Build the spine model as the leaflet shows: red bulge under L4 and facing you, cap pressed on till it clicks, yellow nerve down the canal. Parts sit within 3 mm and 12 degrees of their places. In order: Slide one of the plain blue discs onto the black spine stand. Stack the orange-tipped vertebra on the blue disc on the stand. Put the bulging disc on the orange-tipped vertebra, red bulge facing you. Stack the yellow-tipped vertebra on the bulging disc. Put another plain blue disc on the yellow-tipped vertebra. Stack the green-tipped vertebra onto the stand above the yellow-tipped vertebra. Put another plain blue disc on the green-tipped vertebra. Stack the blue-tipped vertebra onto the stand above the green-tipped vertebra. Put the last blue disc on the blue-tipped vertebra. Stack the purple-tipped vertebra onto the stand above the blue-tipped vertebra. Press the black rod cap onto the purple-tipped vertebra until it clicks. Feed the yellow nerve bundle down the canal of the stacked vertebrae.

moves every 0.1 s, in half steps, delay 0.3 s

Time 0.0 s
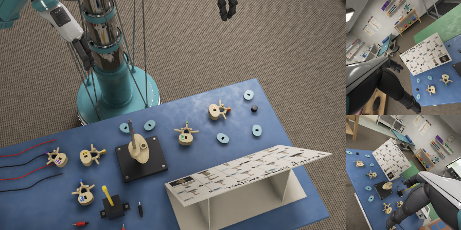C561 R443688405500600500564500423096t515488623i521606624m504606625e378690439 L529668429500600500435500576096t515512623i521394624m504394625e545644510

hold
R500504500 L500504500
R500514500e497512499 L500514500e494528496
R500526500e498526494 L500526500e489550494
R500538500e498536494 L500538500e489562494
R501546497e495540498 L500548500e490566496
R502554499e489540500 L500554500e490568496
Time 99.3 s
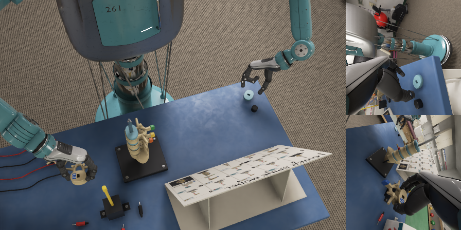C561 R439743340502592462600501506038t515521624i524574625m506574625e364665390 L578773434475584452589500454032t515486624i515421626m507456574e595685493

R515416511504538498500
R520420511506538500500
R523426508508538499500
R526432504509538496500
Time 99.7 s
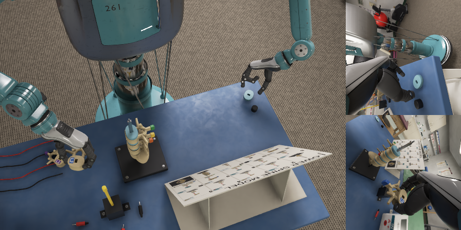C561 R442725344493593464598500480038t515521624i524574625m506574625e360658394 L578773434475584452589500454032t515486624i515421626m507456574e595685493

R528440505508536494500e530468483
R534448508507536495500e537466480
R541458509506538498500e550466475
R548468510506538498500 L500500500
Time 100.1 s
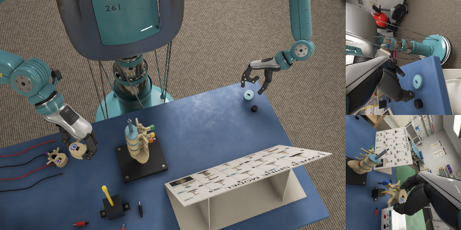C561 R446710346486595472589500454038t515521624i524574625m506574625e363653393 L578773434475584452589500454032t515486624i515421626m507456574e595685493

R555476512502538499500t504521495
R560486514498538501500
R563496517497538503500
R569502519497536503500e605478475
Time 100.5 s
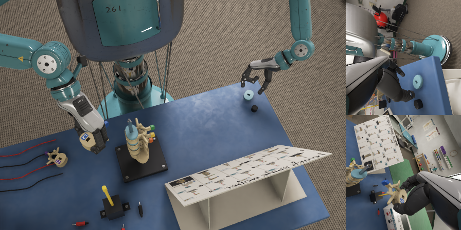C561 R455701348482596481572500431038t515521624i524574625m506574625e373646387 L578773434475584452589500454032t515486624i515421626m507456574e595685493

R571506518498536505500e614482482
R569510519496534506500e617490490
R562514517496528506500
R545510514498520505500
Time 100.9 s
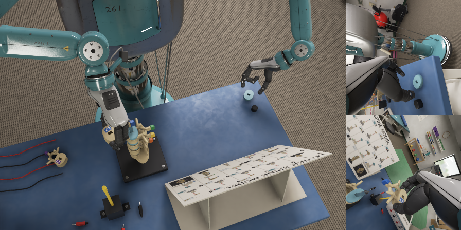C561 R469701352475596485551500414038t516521624i524574625m506574625e393641381 L578773434475584452589500454032t515486624i515421626m507456574e595685493

R525506509497512503500t501521495m500492498
R510502502
hold
hold
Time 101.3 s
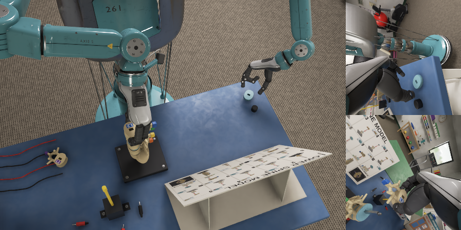C561 R480703355468594489533500406038t516521624i524574625m506574625e414641380 L578773434475584452589500454032t515486624i515421626m507456574e595685493

hold
R500500500
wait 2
R497500512501504497500
R491502525503506497500
R487502536502506495500
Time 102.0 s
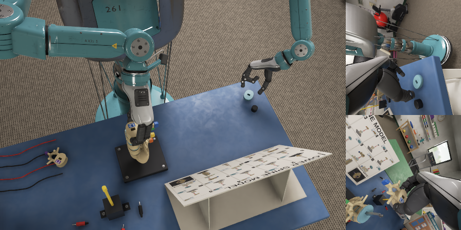C561 R481703355468594488532499405038t516521624i524574625m506574625e417641380 L578773434475584452589500454032t515486624i515421626m507456574e595685493

R485504541502506495500
R484504539500506496500
R488506533500506496500
R493512520501504497500e498496501
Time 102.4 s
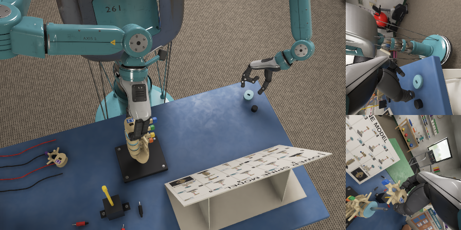C561 R479704360470595490529500404038t516521624i524574625m506574625e415641380 L578773434475584452589500454032t515486624i515421626m507456574e595685493

R498516510502502499500e502502499
R499516503e501508497
R500518500e503512497
R500518500e504506498
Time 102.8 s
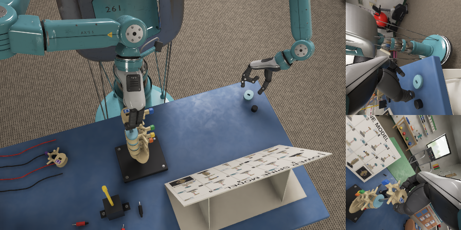C561 R477705367473596492525499403038t516521624i524574625m506574625e414641380 L578773434475584452589500454032t515486624i515421626m507456574e595685493

R500516500e506506500
hold
hold
hold
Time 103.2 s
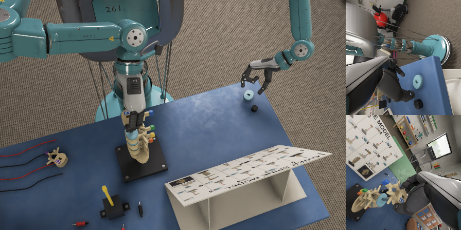C561 R477709367473596492525500403038t516521624i524574625m506574625e415642379 L578773434475584452589500454032t515486624i515421626m507456574e595685493

hold
R500500500
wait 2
R500512500
R500524500
R500540500
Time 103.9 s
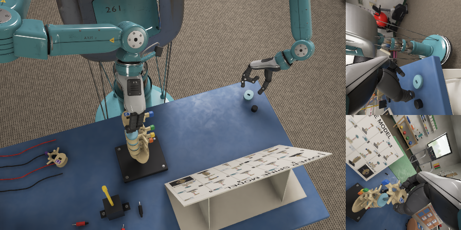C561 R477710367472596492525500403038t516521624i524574625m506574625e415643379 L578773434475584452589500454032t515486624i515421626m507456574e595685493

R500548500
R500546500
R500538500
R500528500
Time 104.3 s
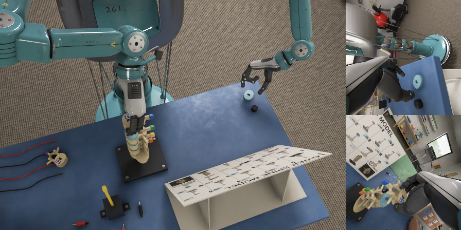C561 R477715367472596492525500403038t516521624i524574625m506574625e416646378 L578773434475584452589500454032t515486624i515421626m507456574e595685493

R500520500
hold
hold
hold
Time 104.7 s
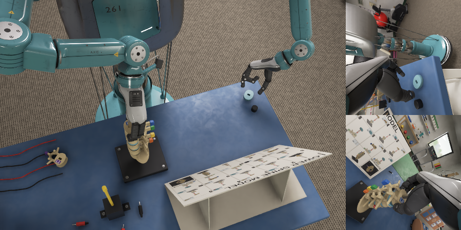C561 R477723367472596492525500403038t516521624i524574625m506574625e417651377 L578773434475584452589500454032t515486624i515421626m507456574e595685493

R500500500500502500500t501511498i499494499m500496499 L497512499t500496500i500502500
Rt499500500i500499500m500499500 L497524499498500501500t500492499i500507499m500500499
Rt500499500i500501500m500501500 L497534499t500497500i500502500m499500500
Rt500499500i500502500m500502500 L497536499t500501500m500500501
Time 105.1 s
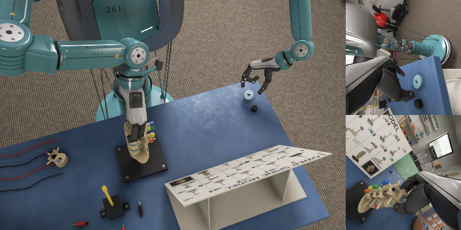C561 R477725367472596492525500403038t515521624i524574625m506574625e417652377 L578773434475584452589500454032t515486624i515421626m507456574e595685493

Rt501499500i500503500m500502500 L497532499m500500501
Rt500498500i500503500m500503500 L500524500t500501500e490526498
Rt500495500i500504500m500505500 L500512500e493518503
Rm500503500
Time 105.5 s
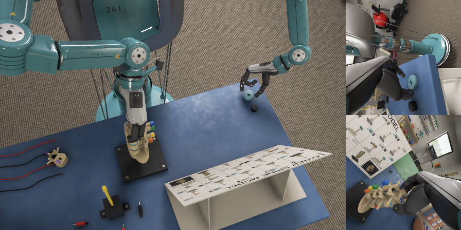C561 R477725367472596493524500403042t515518624i524576626m506575625e418652377 L577779433475584451589500454026t515481624i515424626m506457574e594690491

L500502500
Rt500499500 Lt500497500i500504500
Lt500492500i500509500
Lt500498500i500504500
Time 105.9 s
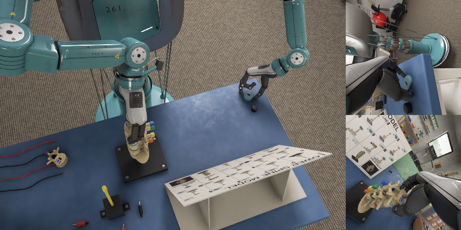C561 R477725367472596493524500403051t515515625i524580626m506580625e418652377 L577783433475584451589500454027t515483624i515424626m506457574e592693491

Lt501494499i501507498m500500499
Lt501489498i502512497m500500497
R500500500 Lt502486497i502514497
R500498500t500497500i500502500m500503500 Li502511498m500500497
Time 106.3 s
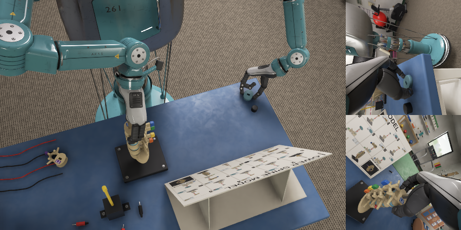C561 R477725367472596493524500403052t515513624i524580626m506580625e418652377 L577783433475584451589500454021t514478624i515428626m506457574e592693491

R504486500t500496500i500504500m500505500 Lm500500497
R507470501t500496500m500504500 Lt501489498m500500497
R497456503500504500500e496470506 Lm500500497
R480456504500508500500t500501500i499500500m500499500
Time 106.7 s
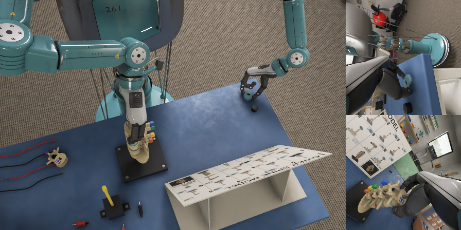C561 R477724367472596493524500403055t515512625i524581626m506582625e418652377 L577783433475584451589500454016t515475624i516432625m506456571e592693491

R451492501501514502500t500501500i500499500 Lm500500497
R423532498501520502500i500499500
R411554494501522502500 Lm500500497
R412562496499522503500e448528496
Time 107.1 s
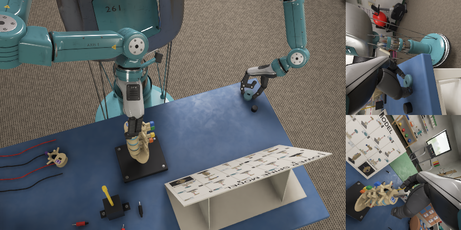C561 R474716368472596493521499402059t515510625i524584626m506584625e416647378 L577783433475584451589500454016t515475624i516432625m506456567e592693491

R416566496499524503500e454532498
R420570497501524502500e459540500 Lm500499499
R422574496502524504500e461544501
R425574497500524504500e464544502
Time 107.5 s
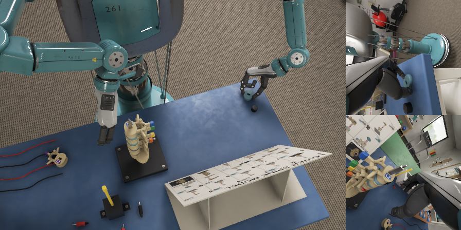C561 R456728367470596498504499400058t515510624i524583626m506583625e405652377 L577783433475584451589500454016t515475624i516432625m506456564e592693491

R427576496499526503500e469542504
R427578496501526502500
R429578495501524502500
R429578497501524502500e462554514
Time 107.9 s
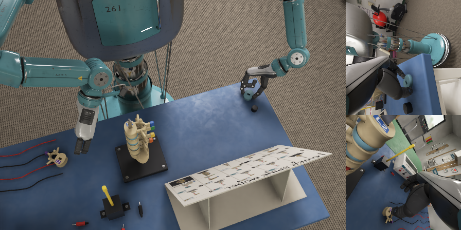C561 R441742367469595504488500401058t515510625i524583626m506583625e396661377 L577783433475584451589500454017t515475624i516432625m506455563e592693491

R434574497499524503500e464558517
R440568497499522503500
R455552497501516502500
R470534500501510502500
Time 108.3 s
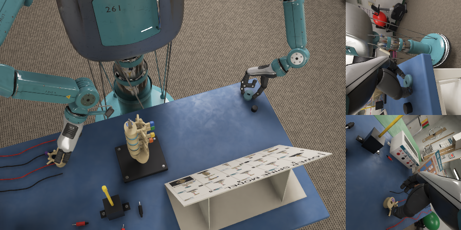C561 R423761366469594511467500405058t515510625i524583626m506583625e388671379 L577783433475584451589500454017t515475624i516432625m506455563e592693491

R487516499500506500500e490516507
R496506500
hold
hold
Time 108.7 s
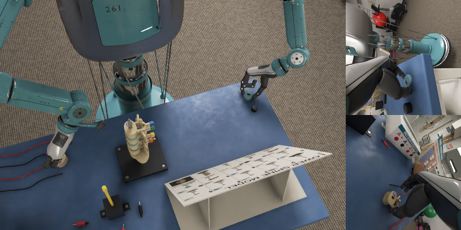C561 R415770366469594515458500409058t515510625i524583626m506583625e384679382 L577783433475584451589500454017t515475624i516432625m506455563e592693491

L500486500
L499468498
L492442486502496499500t501493499i500507499m500499499
L480424474502492499500t501496499i499504499
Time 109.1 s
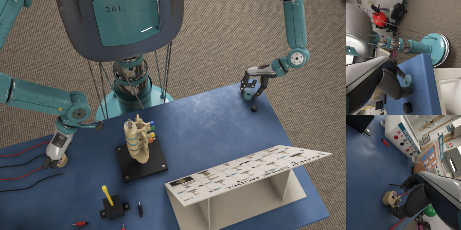C561 R414771366469594515457500410058t515510625i524583626m506583625e383680383 L577782433475584451589500454017t515475624i516432625m506455563e592693491

L467416462504488498500i500504499m500500501
L460416452504486498500
L456416447504484500500m500501502
L453418446506484500500
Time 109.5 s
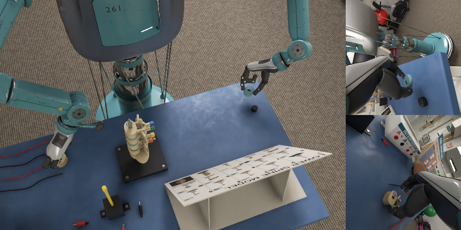C561 R414771366469594515457500410058t515510625i524583626m506583625e383680383 L574769430478585451591499458018t515476624i515431625m506455562e595687494

L451420447504484500500
L445424447504484500500
L441426449503482501500e503486477
L436428451500482500500
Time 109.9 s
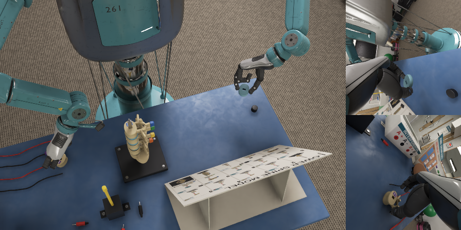C561 R414771366469594515457500410058t515510625i524583626m506583625e383680383 L565751418485587452595499469018t516476624i515431625m506456565e596681495

L431430455500484500500
L428432459501484502500
L425436460499484503500
L421438462496484502500
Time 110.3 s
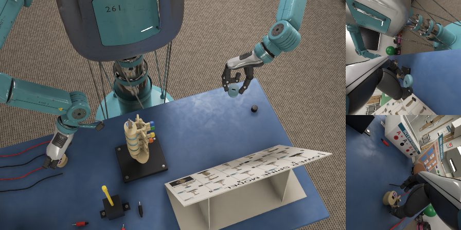C561 R414771366469594515457500410058t515510625i524583626m506583625e383680383 L552735407492587452598499481018t516476624i515431625m506456565e597678490

L418442465496486502500
L414444467496486502500
L412448467496486500500e484494426
L412450466494484500500e477492419
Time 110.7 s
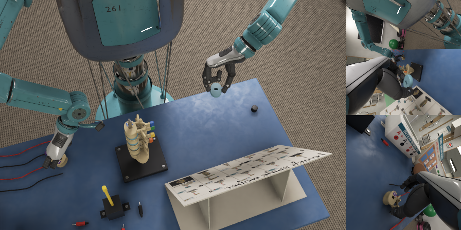C561 R414771366469594515457500410058t515510625i524583626m506583625e383680383 L535721399497587450600499493018t516476624i515431625m506456565e596678481

L408454463494484502500e466494410
L407460459496484502500i501505499
L408466456498482501500
L408472452498482501500t500494499i501506499
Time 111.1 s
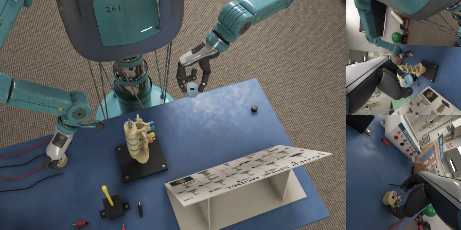C561 R414771366469594515457500410058t515510625i524583626m506583625e383680383 L519712392502585447600499502018t516476624i515431625m506456565e593677465

L409480449498482501500t500492499i500508499m500500499
L408488447498482501500t500491498i500509498
L413494448498482501500t500490498i501510497
L423500450500484500500t501489498i502511497m500499499
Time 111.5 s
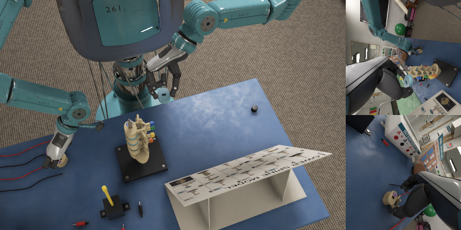C561 R414771366469594515457500410058t515510625i524583626m506583625e383680383 L497703381509584447599500517017t515476624i516431625m506456565e580677443

L442502461500488500500
L462502472498492501500
L484504487498496501500t501491498i501509498
L497502497500498500500t500495499i500505499
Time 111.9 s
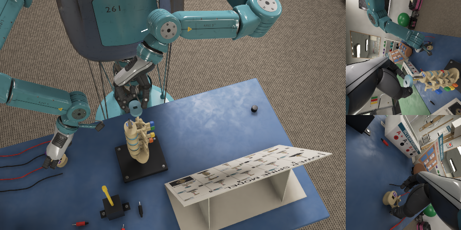C561 R414771366469594515457500410058t515510625i524583626m506583625e383680383 L479702370516584448596500529017t515476624i515432625m506455563e562676427

Lt500496499i500503499
L500500500m500501501
hold
Li501505500m500501502
